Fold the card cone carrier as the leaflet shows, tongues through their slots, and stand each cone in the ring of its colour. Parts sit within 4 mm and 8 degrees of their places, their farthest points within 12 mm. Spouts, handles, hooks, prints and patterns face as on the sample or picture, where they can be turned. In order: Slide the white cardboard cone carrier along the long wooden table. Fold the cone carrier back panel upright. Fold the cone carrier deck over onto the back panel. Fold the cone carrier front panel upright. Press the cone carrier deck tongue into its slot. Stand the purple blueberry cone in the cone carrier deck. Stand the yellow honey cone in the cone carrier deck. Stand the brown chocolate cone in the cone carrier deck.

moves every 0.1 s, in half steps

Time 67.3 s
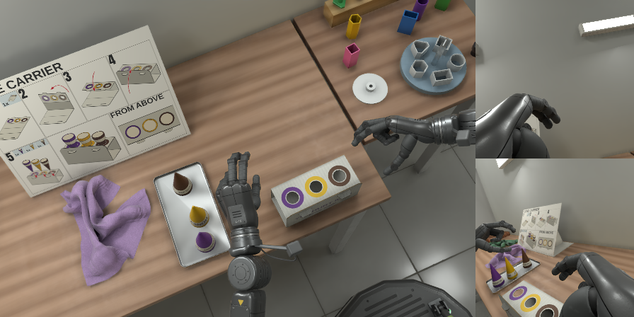C568 R555767358432556453433478571079t515500625i524594626m506595625r490541566l479539560e680725357 L486756349514547587538578451052t515486624i524420625m506419625r490460566l479461560e484771218

R464480536472514521500 L459488527474486478500t499500500i500501500m500501500r500499500l499500500
R465480535472514519500 L456490515472488478500t500496500i500504500m500504500r500500499l500500499
R465480533470516520500 L453490503472490478500t500504500i500499500m500500501r500500501l500500501
R464478529470516520500 L452494491472490478500t500502500i500499500
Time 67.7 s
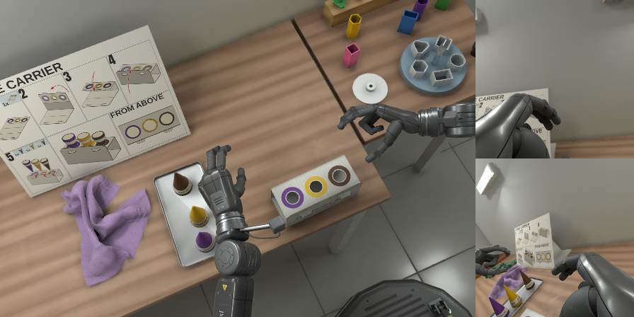C568 R546762365421535451443486581079t515500625i524594626m506595625r490541566l479539560e675737358 L477756351516561578554560441047t515484624i524422625m506422625r490460566l479461559e477755222

R466480531469516518500 L452498481472490478500l500500501
R468478529471516515500 L455502470474490478500
R470480528470518514500 L455504460475488475500
R473480525468518514500 L456508449475484475500
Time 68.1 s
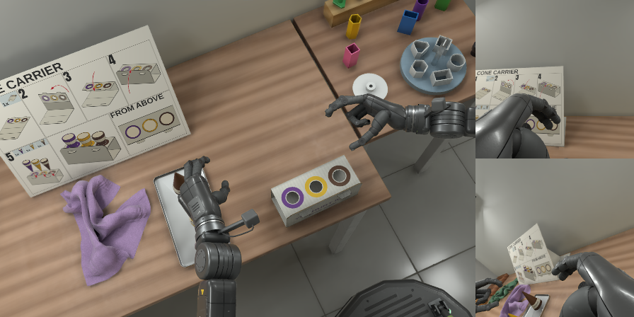C568 R539758371412516455454499589079t515500625i524594626m506595625r490541566l479539560e670754356 L467757344521571567568538437050t515485624i524421625m506421626r490460566l478461560e475744219

R475478525468518514500 L458510440476482477500
R479478522468516512500 L462514429478480479500
R481480521467516510500e461546483 L464516420479478481500
R482478519467514510500e461538483 L468520413479476482500
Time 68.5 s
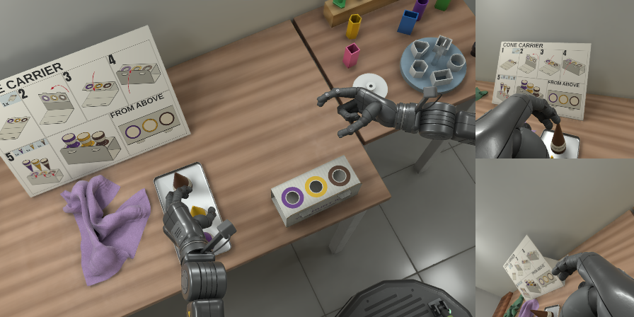C568 R534753376407500463464517592079t515500625i524594626m506595625r490541566l479539560e662767352 L458761329523578558581517444050t515485624i524421625m506421626r490460566l478461560e476735210

R483480516467514508500e460536481 L472520410480474484500
R487480515465514509500 L475524407480472486500
R491482515465512509500 L481530406481470488500
R493482514465510509500 L492548434485476491500
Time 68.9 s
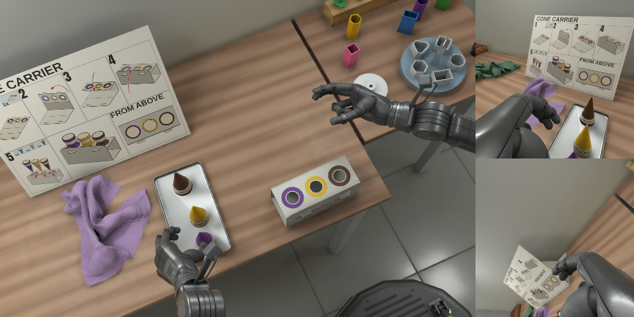C568 R531749380405486474470538588079t515500625i524594626m506595625r490541566l479539560e654774348 L453768310520583552592503461050t515485624i524421625m506421626r490460566l478461560e481723198

R493480514465510507500 L504570484491486496500
R495486512472508505500 L510568516496494499500
R498492507486504503500 L508538517
L503506503498498500500
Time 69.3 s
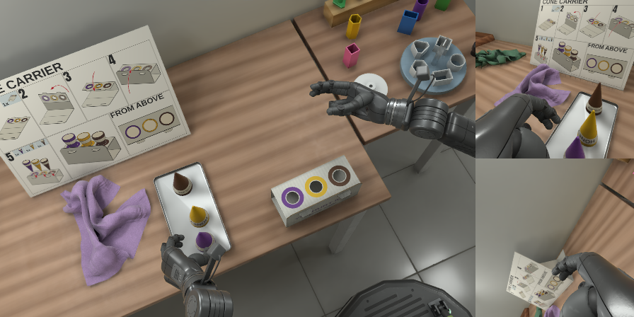C568 R529747382404480481473550582079t515500625i524594626m506595625r490541566l479539560e650776346 L454779311519584551594500465050t515485624i524421625m506421626r490460566l478461560e480725200

hold
R505498497500500500500 L504494499500500500500
hold
R500498500498500500500 L503500503
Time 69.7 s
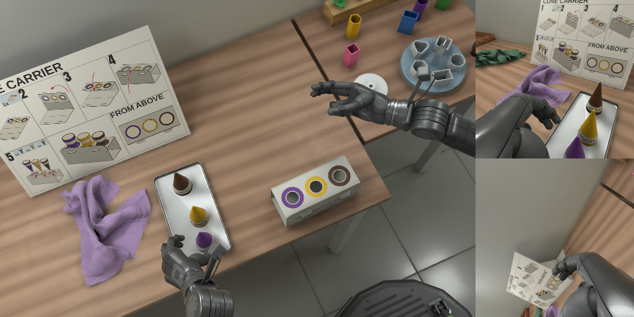C568 R530747382404480481473551582079t515500625i524594626m506595625r490541566l479539560e650776346 L454778311519584550594500465050t515485624i524421625m506421626r490460566l478461560e480725200

R499490504486502503500 L505522513
R500484508473506507500 L510542524
R500482510465508509500 L513550528
R502484510463506509500e481502497 L513544528
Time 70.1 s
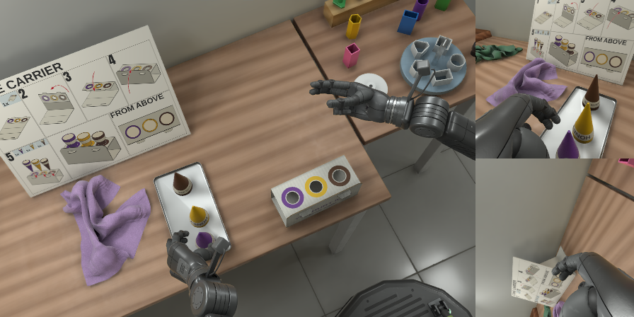C568 R529744384405472489473564572079t515500625i524594626m506595625r490541566l479539560e646778345 L456787315519584550594500465050t515485624i524421625m506421626r490460566l478461560e478731204

R504484509463504509500 L512538524
R506482509467504508500 L512534522
R505488503479504505500 L507522513
hold
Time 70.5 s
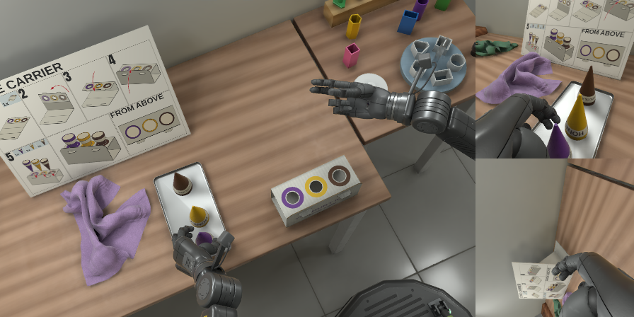C568 R529742386406467498472576559079t515500625i524594626m506595625r490541566l479539560e644778344 L457793319519584550594500465050t515485624i524421625m506421626r490460566l478461560e476737209

L502498500
R504496499500500500500
hold
R502498500
hold
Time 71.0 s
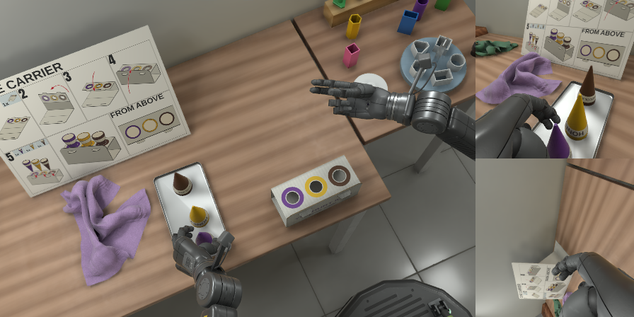C568 R529742386406467498472576559079t515500625i524594626m506595625r490541566l479539560e643778344 L457793319519584550594500465050t515485624i524421625m506421626r490460566l478461560e476737209

hold
R503496497
hold
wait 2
Lt500494500i500505500m500506500
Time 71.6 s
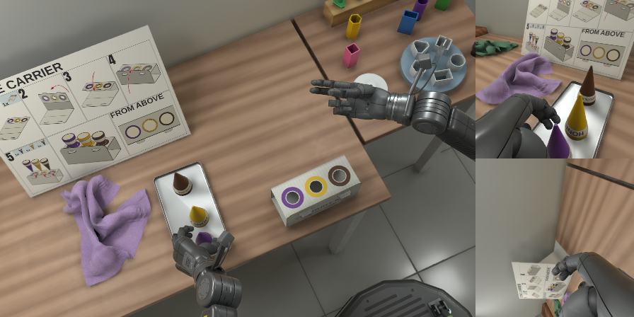C568 R529741386406467498472576559079t515500625i524594626m506595625r490541566l479539560e643778344 L457793319519584550594500465050t515485624i524421625m506421626r490460566l478461560e476737209

Lt500488500i500511500m500512500
Lt500488500i500512500m500513500
Lt500489500i500512500m500513499
Lt500490500i500511500m500506499
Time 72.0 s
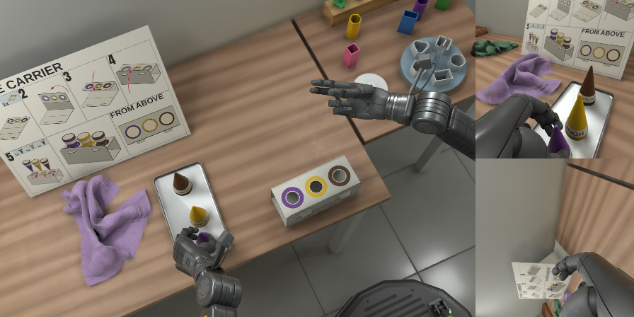C568 R529741386406467498472576559079t515500625i524594626m506595625r490541566l479539560e643778344 L457793319519584550594500465023t515473625i524434625m506435626r490460566l478461560e476737209

Lt500495500i500505500
Lt500500499i500503500
Lt500496498i499501499m500505498r500500499l500500499
Lt500491498i499503499m500507498r500500497l501500497
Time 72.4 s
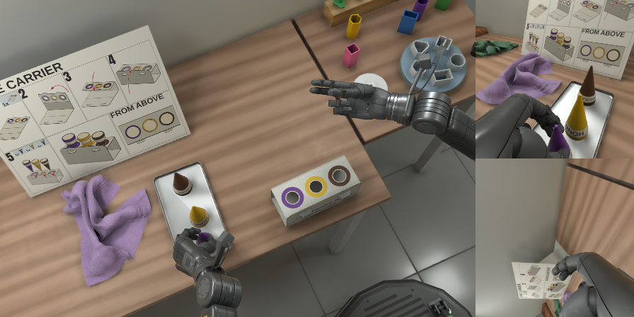C568 R529742386406467498472576559079t515500625i524594626m506595625r490541566l479539560e643778344 L457793319519584550594500465020t515472624i523439625m506435625r490460566l478461559e476737209

Lt501487497i499504498m500507498
R504494501492500502500 L504480499r500500497
R505488503479502505500 L502452500t500488497i500505499m500508498r500500497l501500497
R502486501475502506500 L500424500504500493500m500508497
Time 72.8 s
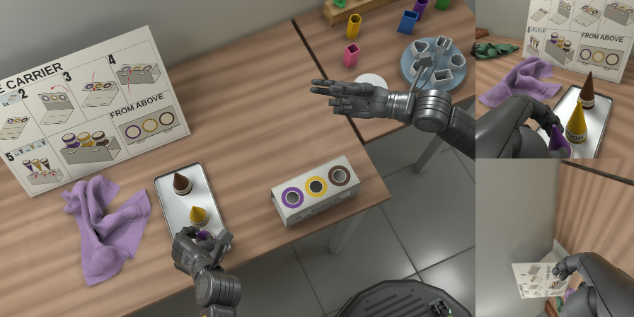C568 R530740387406465502471581551079t515500625i524594626m506595625r490541566l479539560e642778344 L457787319519584551594499466019t516471624i524439625m506435626r490460562l479461556e477736208

R495492495 L501408498508498482500r500500497
R488496493 L501406498512498472500r500500497l500500498
R485496489 L505410505514498466500
R485496491 L512424516516498463500r500499497l500499498
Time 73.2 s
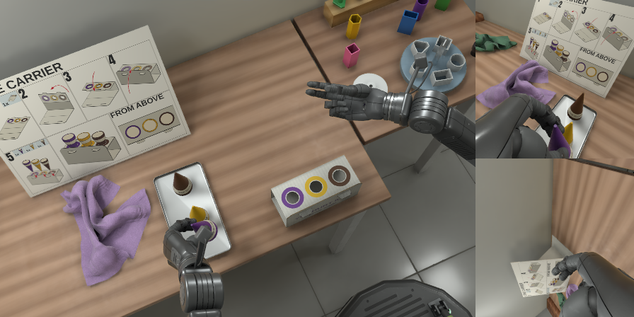C568 R527740385407464503470582549079t515500625i524594626m506595625r490541566l479539560e639778343 L457769320534574558593483467018t516471624i524440625m507436626r491460559l479461553e477731206

R485496491 L524442529514498464500
R485496491 L533456543514498466500
R488496493 L539466550514496466500r499499499l500499499
R490498492 L541470550516496465500
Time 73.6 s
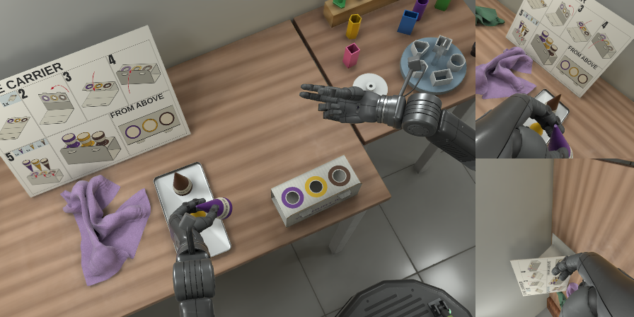C568 R523739384407464503470582549079t515500625i524594626m506595625r490541566l479539560e636777343 L465760329550557565587464466018t516471624i524440625m507436626r490459557l479459552e476735211

R489498490 L541472550516498465500e492520535
R489496490 L542470552516498465500r500499499l500499499
R490496492 L544470553514498464500
R490496494e492494500 L544472551514496464500
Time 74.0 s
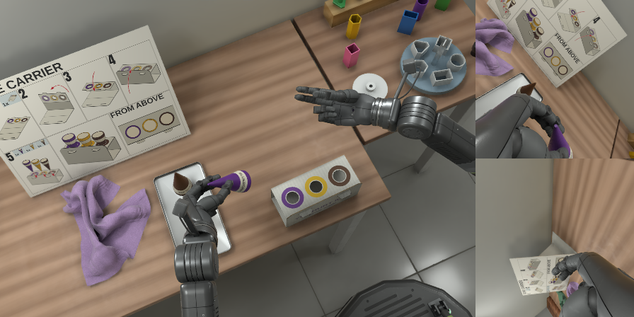C568 R521739382407464503470582549079t515500625i524594626m506595625r490541566l479539560e634777342 L473754341561535571575446462018t516471624i524440625m507436626r490458556l478458551e474740219

R492496494e492494500 L544472551514496466500
R492496492e491496498 L544472551516496465500
R492496492 L544472551516498465500
R492496494 L544474551514498466500
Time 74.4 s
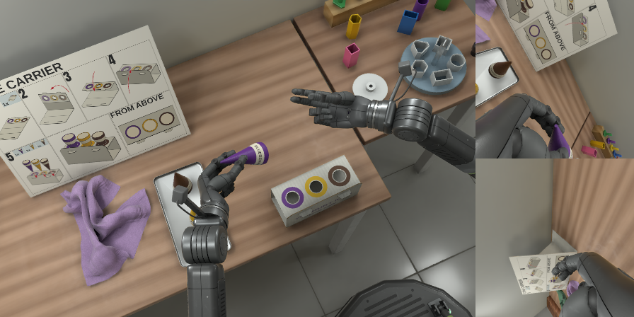C568 R518739381407464503470582549079t515500625i524594626m506595625r490541566l479539560e632777342 L482748352565511575561433457018t516471624i524440625m507436626r490458556l478458551e474745228

R492496494 L546474553514498466500
R492498494 L546472553516496465500
R492496494 L545470551516496463500
R492496494 L545472551514496464500
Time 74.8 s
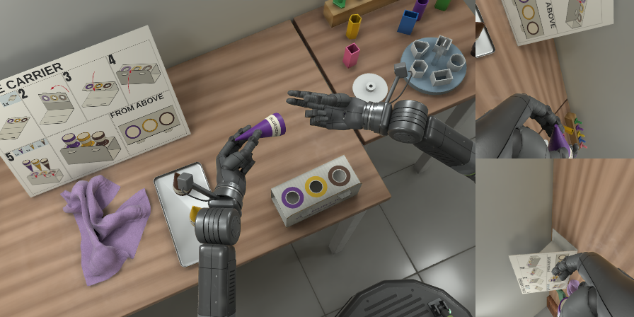C568 R516739380407464503470582549079t515500625i524594626m506595625r490541566l479539560e630776341 L491741363563486577543425451018t516471624i524440625m507436626r490458556l478458551e475751237

R492496494 L546472553514498466500
R492498494 L537478540512498474500
R492496492 L521486519507498486500
R494496493
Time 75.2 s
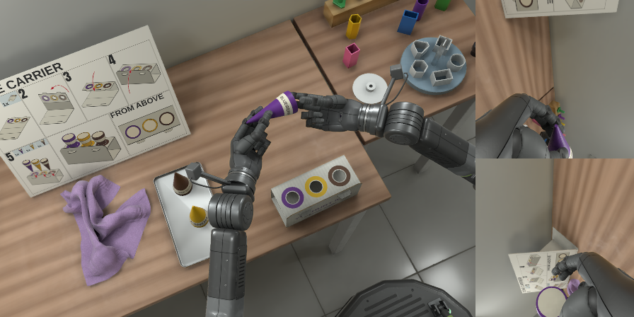C568 R514739379407464503470582549079t515500625i524594626m506595625r490541566l479539560e628776340 L496737370558471576532422446018t516471624i524440625m507436626r490458556l478458551e477756245

hold
R501498498 L501498498
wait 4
R504496499
R506496499 L503496497
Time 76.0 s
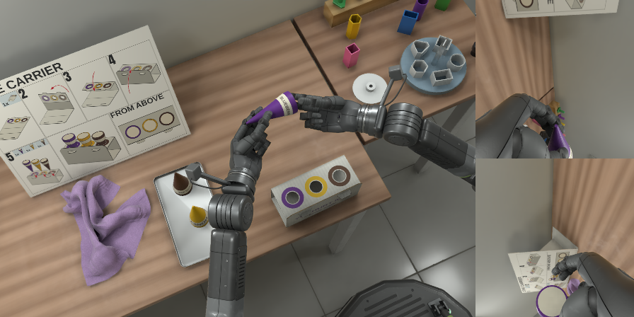C568 R513739378407464503470582549079t515500625i524594626m506595625r490541566l479539560e627776340 L496738370558471576532422446018t516471624i524440625m507436626r490458556l478458551e477756245

hold
hold
hold
R492496492500502500500t500504500i500496500m500495500
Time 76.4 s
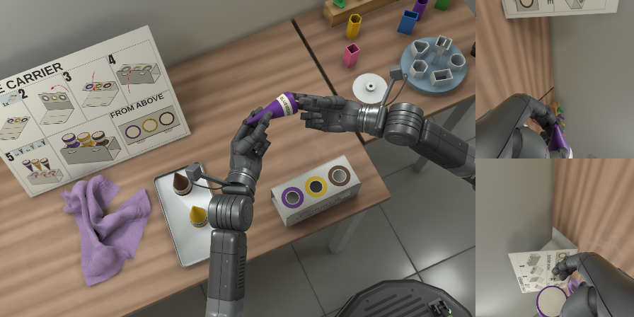C568 R514739378407464503470582549079t515500625i524594626m506595625r490541566l479539560e628776340 L496737370558471576532422446018t516471624i524440625m507436626r490458556l478458551e477756245

R482494484501504498500t500510500i500491500m500489500
R485496483t500510500i500490500m500488500
Rt500510500i500490500m500488500
Rt500509500i500490500m500488500
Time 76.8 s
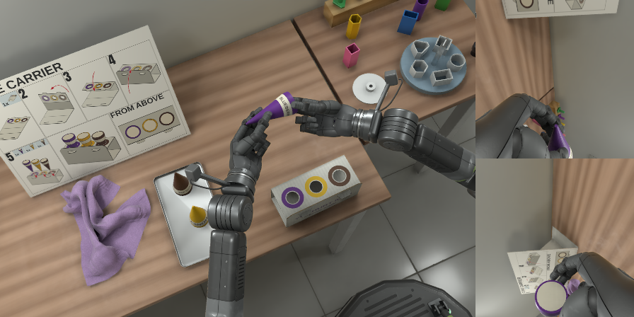C568 R511738376406465504472582550055t515511625i523583626m506581625r490541566l479539560e625776339 L496738370558471576532422446018t516471624i524440625m507436626r490458556l478458551e477756245

Rt500509500i500489500m500488500
Rt500509500i500489500m500498500
Rt500504500i500494500m500502500
Rt500502499i500498499m500497499
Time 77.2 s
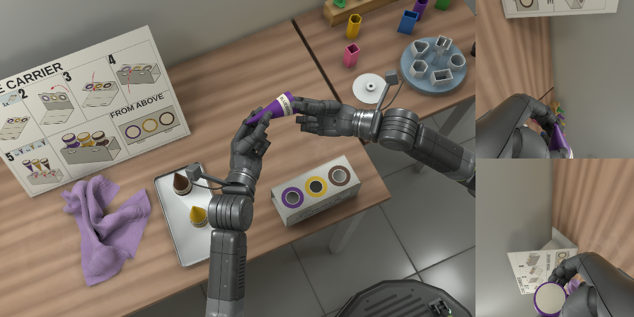C568 R511739376406465505472582550045t515516625i524576626m506577626r490541566l479539560e625776339 L496737370558471576532422446018t516471624i524440625m507436626r490458556l478458551e477756245

Rt500507499i499496499m500494499r500500497l500500498
Rt501511498i499493498m500492498l501500497
R502496500 Lt500494498i499502499m500504498
Rt501513498i499492499m500492498r500500497l501501497 Lt499500500i500501500m500500501
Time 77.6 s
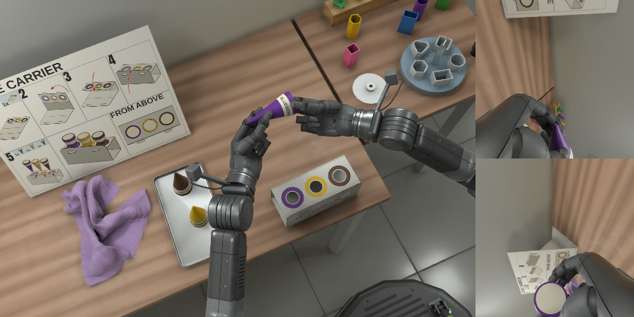C568 R511738376406465504472582550043t515516624i524575625m506575625r490540563l479539557e624776339 L496737370558471576532422446019t516472624i524439625m507436625r490458556l478458551e477756245

Lt500501500i500499500m500499500
Rr500500497l500500498 Lt500501500i500498500m500498500
Rr500500497l500500498 Lt500502500i500497500m500498499
Lt500502500i500497500m500497500
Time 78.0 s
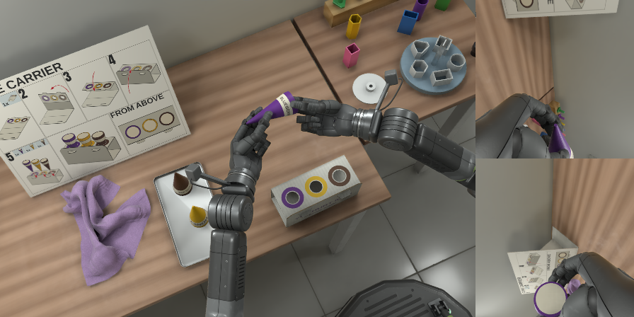C568 R511738376406465504472582550043t515516624i523575626m506574625r491540560l479540554e624776339 L496738370558471576532422446024t516474625i524437625m507434625r490458556l478458551e477756245

Rt501512498r499500497l500501498 Lt500508500i500490500m500492500r500500503l500501503
Lt499513500i500485500m500488500r500501504
Lt499511500i500486500m500489500r500503504l501502506
Rt501513498m500494499r500501499l500501498 Lt499506500r500501505l500501504
